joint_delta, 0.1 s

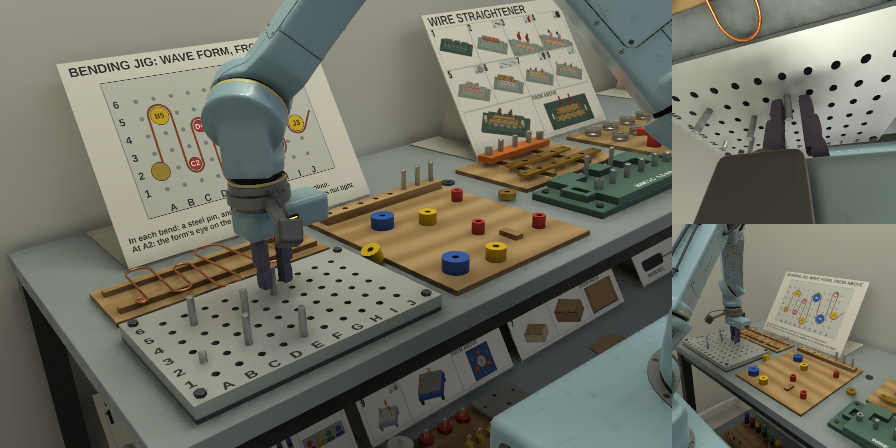R joints -17 36 26 109 -36 48 43, 450 283 44, 0 -1 -100, 3 -100 1, 16. Torso joints 458. Camera -156 589 368, 78 -51 -37, -57 -82 -6

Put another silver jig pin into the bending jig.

R500498501498501505498500
